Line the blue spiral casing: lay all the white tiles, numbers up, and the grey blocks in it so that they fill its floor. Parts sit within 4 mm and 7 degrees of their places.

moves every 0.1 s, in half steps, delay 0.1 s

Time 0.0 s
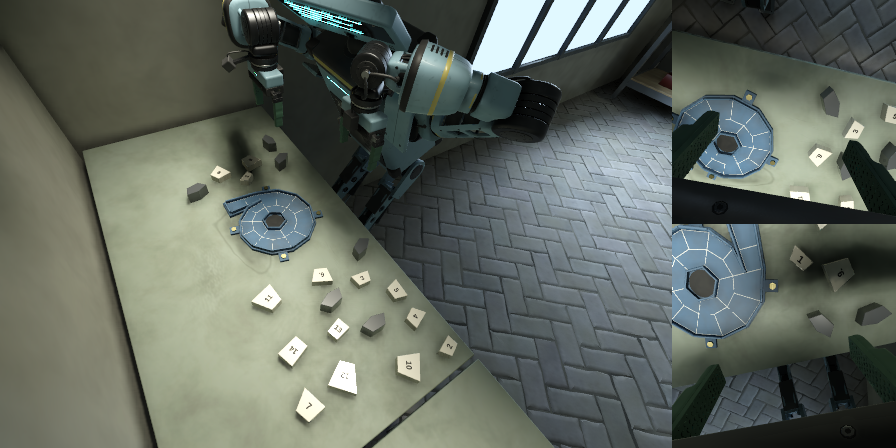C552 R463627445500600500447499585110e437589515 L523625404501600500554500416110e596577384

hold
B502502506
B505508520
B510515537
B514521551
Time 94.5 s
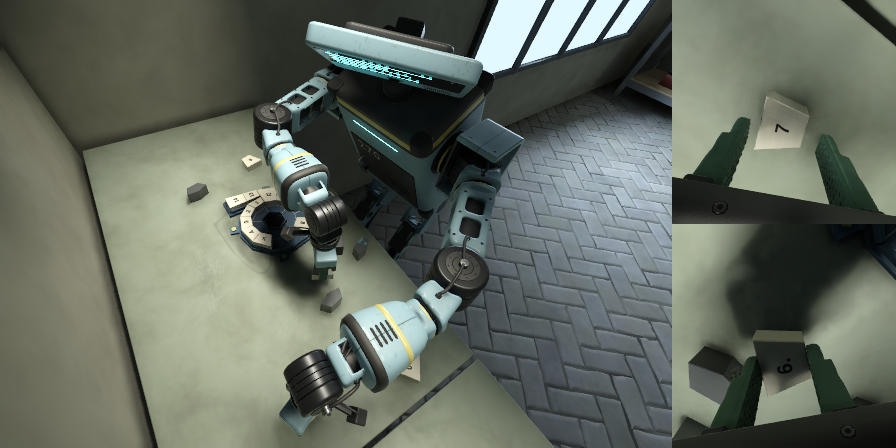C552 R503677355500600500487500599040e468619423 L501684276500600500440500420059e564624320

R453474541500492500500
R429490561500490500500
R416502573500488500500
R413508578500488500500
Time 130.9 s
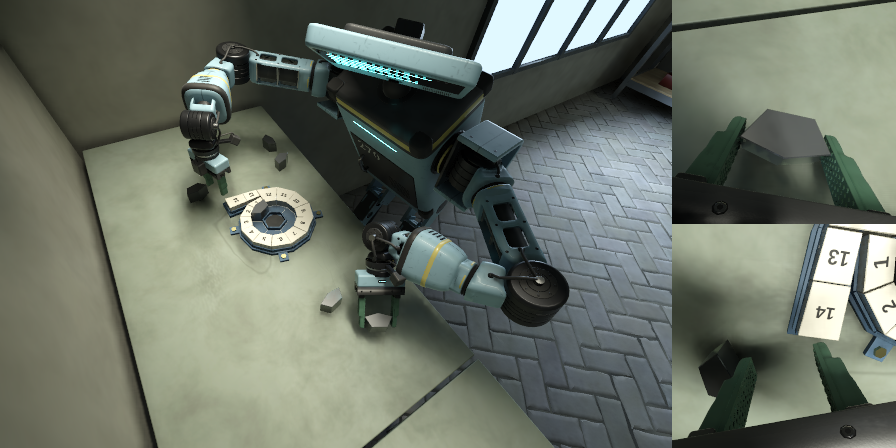C552 R424675419500600500580500440052e431616495 L539684318503572430400500496066e598625313

L500526500
L500524500
L502516501
L502508501
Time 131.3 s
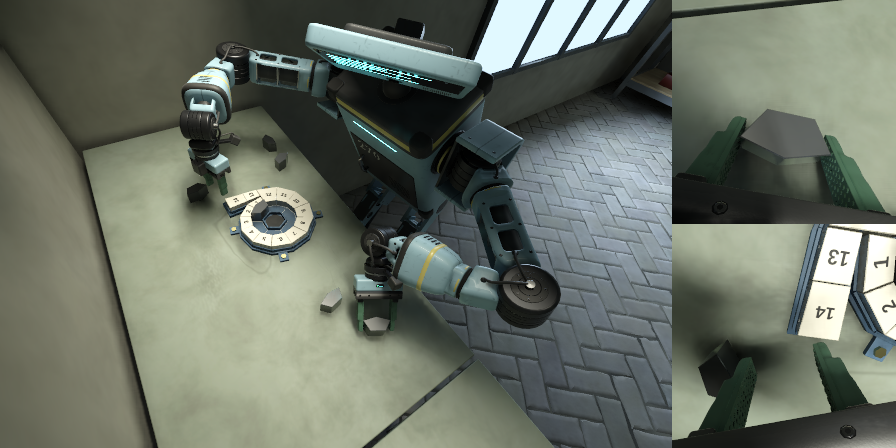C552 R424675419500600500580500440052e431616495 L539689318503571429400500496066e597628313

L500502500500498500500
hold
hold
L500504500502500501512
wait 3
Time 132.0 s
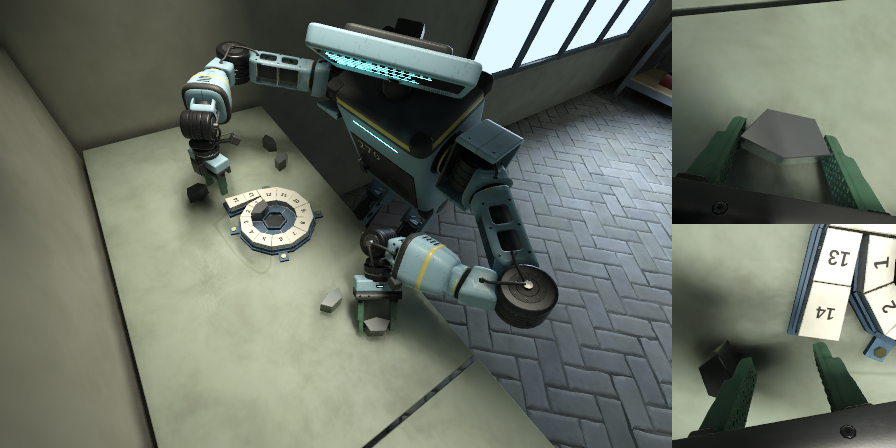C552 R424675419500600500580500440052e431616495 L539689318504570429400500495066e596628313

hold
L500500500
L501494503
L500488507
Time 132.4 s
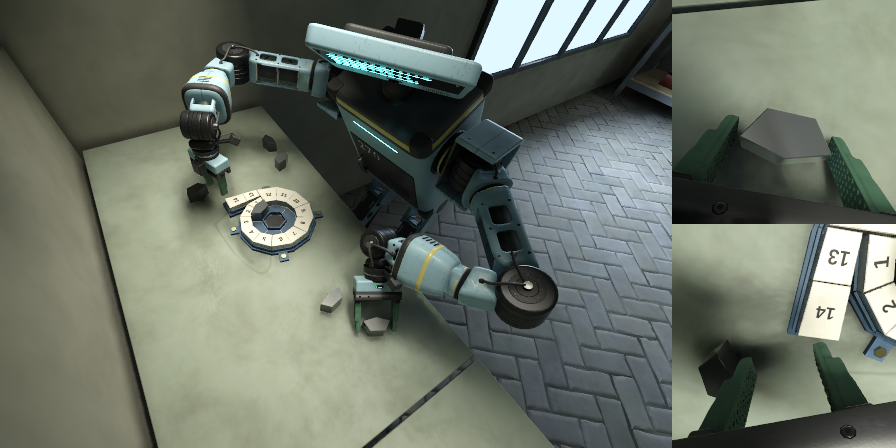C552 R424675419500600500580500440052e431616495 L539690318503571430400500495078e597628313

L500480514
L498472521e486480500
L500470522e483474500
L500476517e482474502
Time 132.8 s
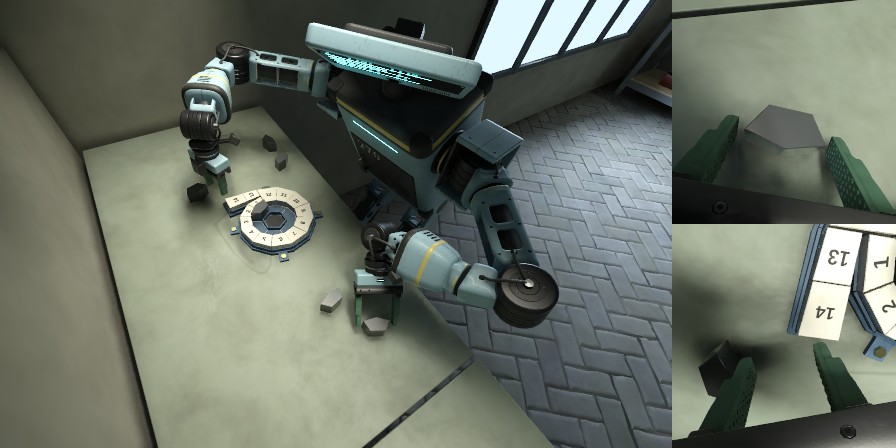C552 R424675419500600500580500440052e431616495 L539686321503571430400500495078e595626313

L500486510e490480500
L498490503504500501500e500478500
L499494502516502501500e518474502
L500490500529502500500
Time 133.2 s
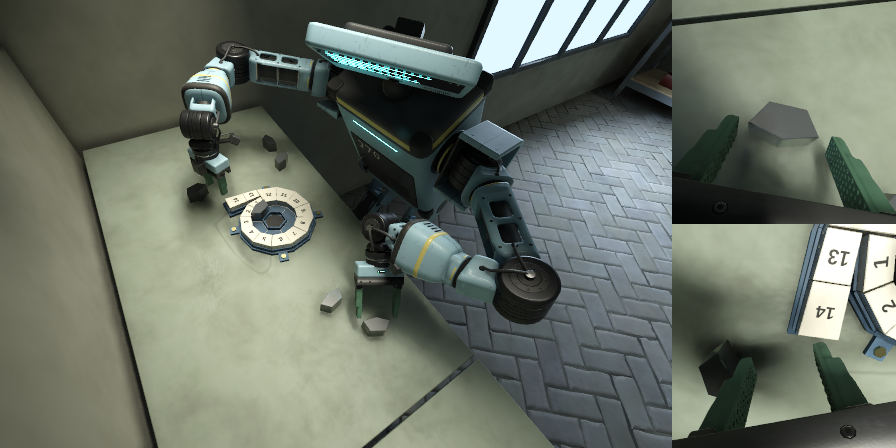C552 R424675419500600500580500440052e431616495 L538682324503573432400500496078e595619313

L501484498540500501500
L502482501549500502500
L501478503552500502500
L498476503552500502500
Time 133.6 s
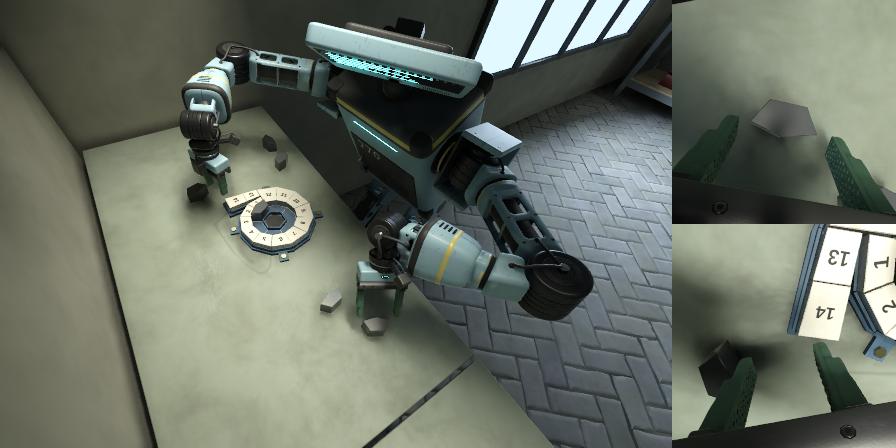C552 R424675419500600500580500440052e431616495 L539679324502589454400500496078e605617314

L498476503549500502500
L501478503547500503500
L501482503535500502500
L501490503521500502500
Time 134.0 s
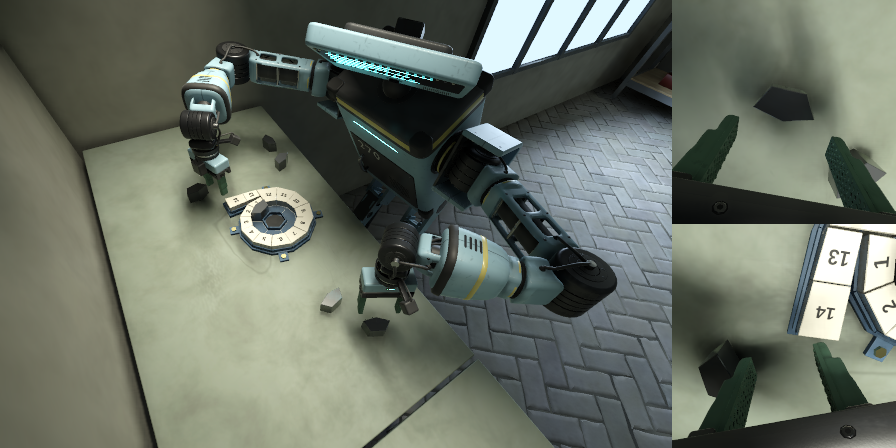C552 R424675419500600500580500440052e431616495 L539674324501600490400500495078e614617315

L499496502509500501500
L500500500503500499500
hold
hold
